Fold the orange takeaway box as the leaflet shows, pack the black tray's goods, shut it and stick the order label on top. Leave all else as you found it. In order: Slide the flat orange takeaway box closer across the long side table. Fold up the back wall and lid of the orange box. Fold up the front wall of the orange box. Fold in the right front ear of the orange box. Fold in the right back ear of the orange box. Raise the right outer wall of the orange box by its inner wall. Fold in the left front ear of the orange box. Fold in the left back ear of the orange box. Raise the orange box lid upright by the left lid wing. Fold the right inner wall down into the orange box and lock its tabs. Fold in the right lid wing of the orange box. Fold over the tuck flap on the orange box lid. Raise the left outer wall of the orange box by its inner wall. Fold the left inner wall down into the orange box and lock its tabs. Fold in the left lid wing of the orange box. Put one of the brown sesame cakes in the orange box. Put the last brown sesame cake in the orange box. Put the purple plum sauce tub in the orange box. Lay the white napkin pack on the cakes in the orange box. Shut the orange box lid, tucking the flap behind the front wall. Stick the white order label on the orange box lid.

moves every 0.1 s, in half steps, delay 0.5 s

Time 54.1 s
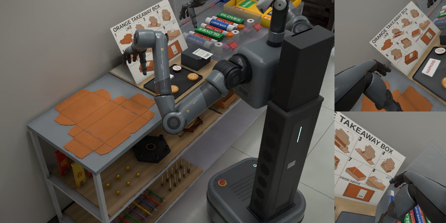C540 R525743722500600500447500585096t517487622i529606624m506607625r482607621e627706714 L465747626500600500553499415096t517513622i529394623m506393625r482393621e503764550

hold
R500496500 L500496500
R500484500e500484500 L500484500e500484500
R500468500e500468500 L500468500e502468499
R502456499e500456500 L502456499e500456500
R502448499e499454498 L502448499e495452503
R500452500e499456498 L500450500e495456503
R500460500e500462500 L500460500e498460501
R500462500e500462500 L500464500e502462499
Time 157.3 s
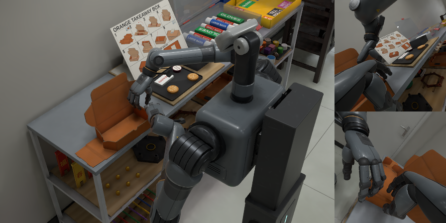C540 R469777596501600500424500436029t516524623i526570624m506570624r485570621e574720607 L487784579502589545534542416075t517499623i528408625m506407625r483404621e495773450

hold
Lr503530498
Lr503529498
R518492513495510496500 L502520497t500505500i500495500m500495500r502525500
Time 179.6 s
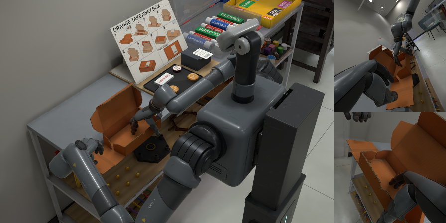C540 R473792567509600496404510527090t517494624i528600624m506601624r483600622e573728604 L430775515513592538471540413025t517474624i525433624m506433624r486433621e474754415

Rm500513499 L501570506505506496500
L509552517
L518530529
L522506534499502502500
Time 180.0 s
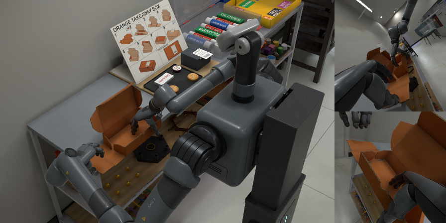C540 R473792567509600496404510527090t517494624i528600624m506601625r483600622e573728604 L429782514520587544464548420046t517484624i526422625m506422625r485422621e474756419

L519486532497502500500
L514468528497504500500
L506452522496504502500
Rm500512499 L502444524493506502500
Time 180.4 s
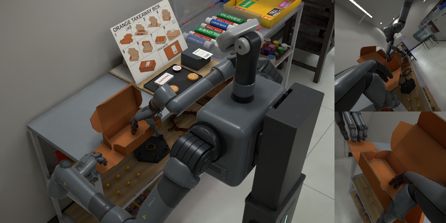C540 R473792567509600496404510527090t517494624i528600624m506601625r483600622e573728604 L430795516524585547462553424050t517486624i527420624m506420625r484420621e475759424

L500444530493506502500
L501450538496506502500
Rm500508500 L500456546496506502500t500498500
Rm500504501 L502458550495506504500
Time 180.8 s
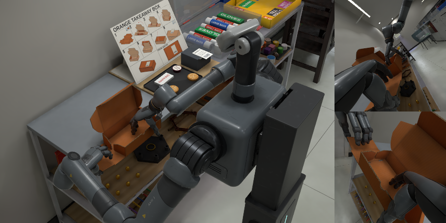C540 R473792567509600496404510527090t517494624i528600624m506601625r483600622e573728604 L435790522524586545459551424051t517487624i527420624m506420625r484420621e475760425

Rm500499502 L504460554493506502500
Rm500496503 L510466556495506504500
Rm500493503 L515472557495506504500t500497499
Rm500491503 L520478556495506504500
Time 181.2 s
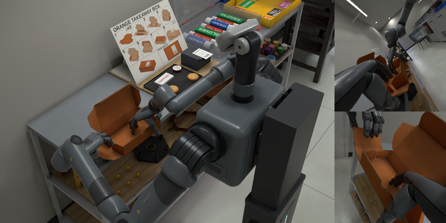C540 R473792568509600496404510527094t517494624i528600624m506609623r483600622e573728604 L436778528524588540455547424052t517488624i527420624m506420625r484420621e470757428

Rm500489503 L522486554495504504500
Rm500488503 L524494548495502504500t499497500
Rm500486503 L524498541496502502500
Rm500484503 L520500530499500502500
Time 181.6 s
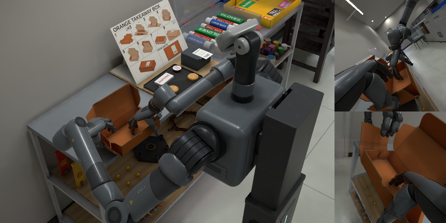C540 R473792568509600496404509527095t517494624i528600624m506611623r483600622e573728604 L438770539523591535450542424052t517488624i527420624m506420625r484420621e463754436

Rm500483503 L511500518
R504522505m500481503 L497494500500500500500t500499500
R491522516m500480502 L483486482
R481524525m500481502 L464482475504500498500
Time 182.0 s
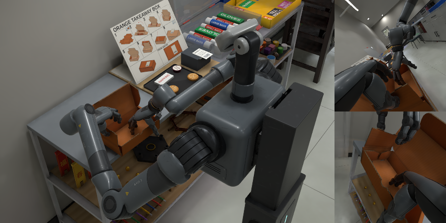C540 R472792568508600496404509527095t517494624i528600624m506610623r483600622e573728604 L443767550522593530447538424050t517486623i527420624m506420625r484420621e460752444

R479524531m500485502 L447482480506498495500t500499500
R475522536m500491502 L436482491512496491500t500500501
R471522538t499506502m500495502e470492497 L426486501516494489500
R477524530t500502501i500497501m500493501r500499499 L438492506513496490500
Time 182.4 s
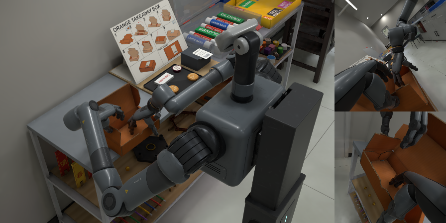C540 R471792568508600496404509526092t517494624i528600624m506605624r483600622e572728604 L444765551522593530447537424049t516486623i527420624m506420625r484420621e460752446

R489524517t500509502i499493501m500496500r501494499 L466498505t501501500
Rt500516504i499490502m500495500r501490500
R504522508t499518505
Rt499511503i500494501m500497501
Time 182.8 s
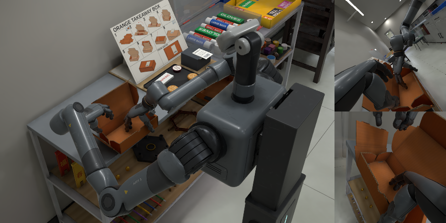C540 R465792573509600495404510526092t517487622i528600624m506593624r483600622e569728603 L433760547525589537450545426049t516485624i527420624m506420625r484420621e458750446

Rt499505501i500496500m500499501r500498500
Rt500501500i500498500
Rt500497499i500499500m500502501 L493506502
Rt500496499i500501500
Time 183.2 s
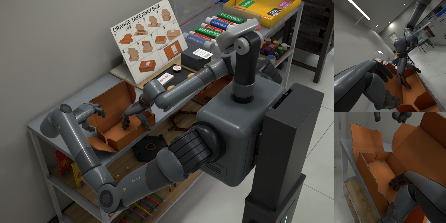C540 R463792576509600495404510526088t518490623i528597625m506592623r483593621e566727603 L428759548528587541452550428050t517486624i527420624m506420625r484420621e457748449

Rt500501501i500496500m500498501r500498500 L495504504
Rr500495500
Rt500503501i500497500
Rt500503501 L497504500500498500500t500498500i500502500m500502500r500502500
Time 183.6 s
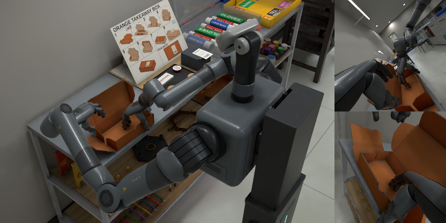C540 R462792576509599495404510527082t517494624i528595625m506589624r484590621e566727603 L427759548527587541452549427050t517486624i527420624m506420625r484420621e457748449

L479520471504492498500t500493500i499507500m500507500r501507500
L457540434509484494500t500488500i499512500m500512500r501512500
L446550416510482493500t500494499i499506500m500505500r500505500
L446552419510482493500t501486497i499507499m500504499r500505500
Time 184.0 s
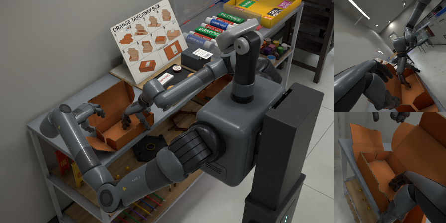C540 R462792576509599495404510527085t517491623i528595624m506588624r484587621e566727603 L427760548527587541452549427050t517487624i527420624m506420625r484420621e456748449

L454554438506488495500t500498500i500502500m500503500r500503500
L466554459502494497500t499499500i500503500m500504500r500504500
L479552479t500496500i500503500m500502500
L491550496t502477493i499513497m500506498
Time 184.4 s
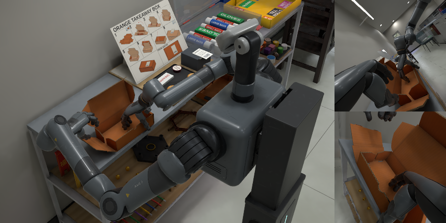C540 R462792576509599495404510526085t517490623i528595624m506588624r484585621e566727603 L421765539526584547460554426034t517479624i526429625m506428625r485428621e459750443

L504534511500502500500t500499500i500501500m500501500
L515514524503506500500t499506502i500497501
L519492532504510498500
L522474537504514498500
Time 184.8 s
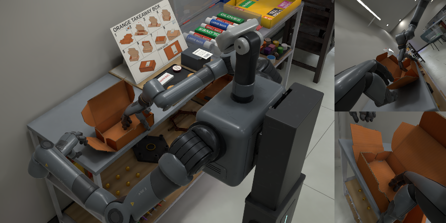C540 R462792576509599495404510527085t517490623i528595624m506588624r484585621e566727603 L413776526524581553467559426026t517474623i525432624m506432624r486432621e463753437

L527470541501518498500
L529474545500520500500t500501500e481486528
L530484546498518499500i500499500
L532496547498514499500
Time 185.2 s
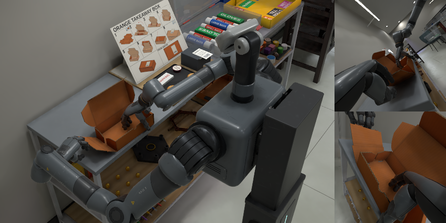C540 R462792576509599495404510527084t517490623i528595624m506588624r484585621e566727603 L415781529526580554465560428019t517470623i525435624m506434624r486433621e464755439

L533508545498510499500
L532518544
L527518541499502502500
L522518537498500503500
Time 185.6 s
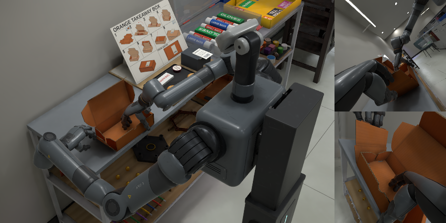C540 R462792576509599495404510527084t517491623i528595624m506588624r484585621e566727603 L421774537534579551456561434023t517473624i525433625m506433624r486433621e461753445

L519520535491500506500
L516522535483500512500
L513524533471500521500
L508526529463500529500
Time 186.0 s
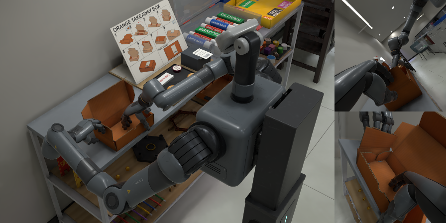C540 R462792576509599495404510527084t517490623i528595624m506588624r484585621e566727603 L429775546537579548453561437024t516473624i525433625m506433624r486433621e461753451

L502526524459500531500i500497501
L497528518459498531500m500499501
L493530512465496526500
L491536508471496521500i500501500m500500501
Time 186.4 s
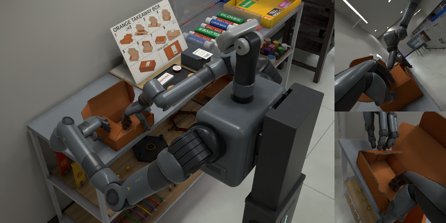C540 R462792576509599495404510527084t517491623i528595624m506588624r484585621e566727603 L433779552532586541448552432023t516473624i525435624m506433624r486433621e461753454

L491538506478496516500
L492534501484496511500
L493524500m500502500
L494514498496498502500
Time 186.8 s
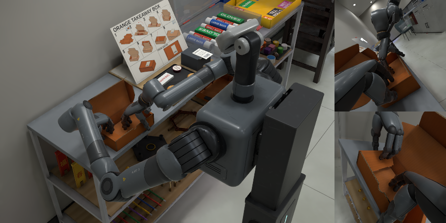C540 R462792576509599495404510527084t517491623i528595624m506588624r484585621e566727603 L433784556511599514441517421025t516473624i525432625m506432624r486433621e457748458

L492512497r500502500
hold
Lt500498500r500501500
L491514496t500494500m500501500
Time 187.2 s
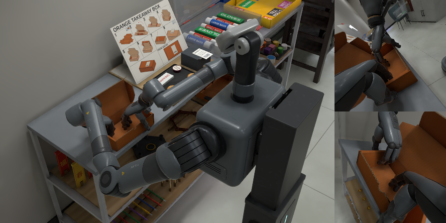C540 R462792576509599495404510526084t517491623i528595624m506588624r484585621e566727603 L432789557500600500441500419025t516473624i525433625m506431625r485431621e456747462

L488516496
L488516496t500495500
L486516495t501496498i500504499m500503499
L486518495t502480492i499513496m500508497r500504499
L485520493t504466484i498522492m500513495r500506498
Lt505461480i498525491m500515495r501507498
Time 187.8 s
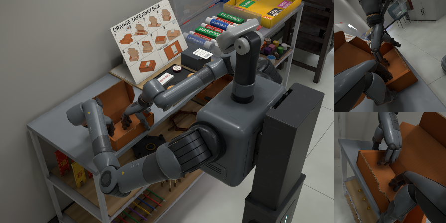C540 R462792576509599495404510526084t517491623i528595624m506588624r484585621e566727603 L432790557499600500442500419023t517471624i525433625m506431625r485431621e456747462

Li498524491
L485518496
Lt506466481m500511496
Lt505470483i499518492m500509497r500503500
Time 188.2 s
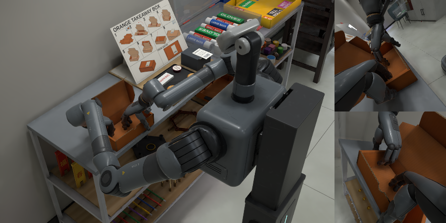C540 R462792576509599495404510526084t517491623i528595624m506589624r484585621e566727603 L432790557500600500441500419019t517468623i525433625m506431624r485431621e456746462

R506522502 L495512504
hold
Lr500505499
hold
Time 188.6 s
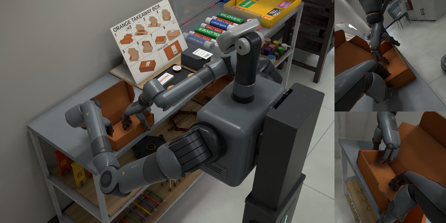C540 R462792576510599495404510527084t517491623i528595624m506589624r484585621e566727603 L431791556499600500442500419004t517459621i525441623m506438622r486435620e456746462

hold
R506500502t499505502i500495501m500497501
R505478504t500519503i499488501m500493500
R499450504t500535503i499480500m500494500r499508500
R497430498498502499500t502544498i498477498m500493499 L497512498
R500436480498504509500t500493497i501509499m500509500 Lt505471484r500505498
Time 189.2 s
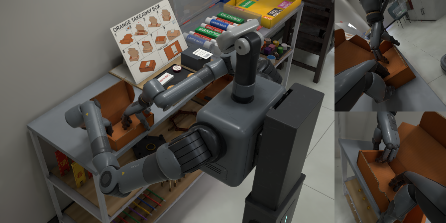C540 R462792576509599495404510527084t517491623i528595624m506589624r484585621e566727603 L431791556499600500442499419004t517459621i525441623m506438623r486436620e456746462

R500464480498504509500t500477496
hold
Rt499488499
R497502500 L497502500500500500500
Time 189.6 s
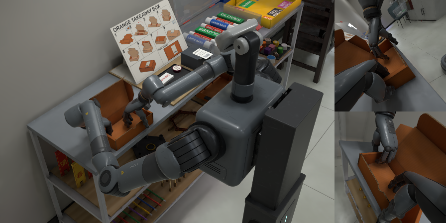C540 R463787577512599494405513527058t517508626i527583625m506583624r484586621e566724604 L430791557499600500442499419003t517459621i525441623m506438623r486436620e456746462

hold
Rt500501500
hold
hold
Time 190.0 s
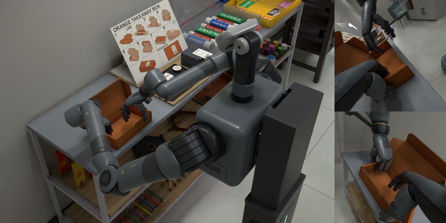C540 R464778574508599493405509529071t517504624i528590625m506591624r483593621e568722605 L430791557499600500442499418003t517459621i525440623m506438623r486437620e456746462

R504490491501502506500
R508482476501506516500
R509482449501510528500 Lt504472485m500508497r500505498
R505484424498512539500
R487490408498506542500 L500502500
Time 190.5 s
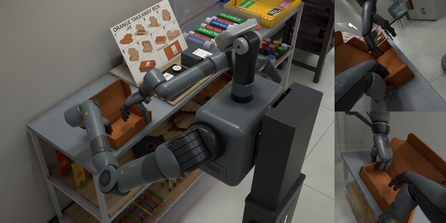C540 R463778574508599493405510529074t517501624i528592624m506592624r483593621e567722605 L430791557499600500442499418003t517459621i525440623m506438623r486437620e456746462

R467498402500494540500
R451506402501486536500e467562460
R448512410501484531500e460552460
R454526435501490521500e466544462
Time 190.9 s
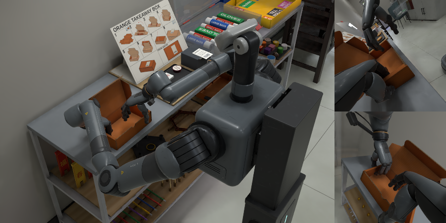C540 R464775568496600493406499533074t517501624i528592624m506592624r483593621e571725605 L430791557499600500442499418003t517459621i525440623m506438623r486437620e456746462

R466536462500494510500
R482528484
hold
hold
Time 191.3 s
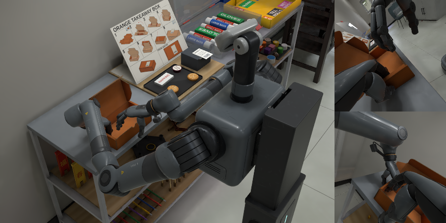C540 R457774548468594492409472531074t517501624i528592624m506592624r483593621e569739598 L430791557499600500442499418004t517459621i525440623m506438623r486437619e456746462

R500500500
hold
Lt503472486i499519493r500506498
R500498500
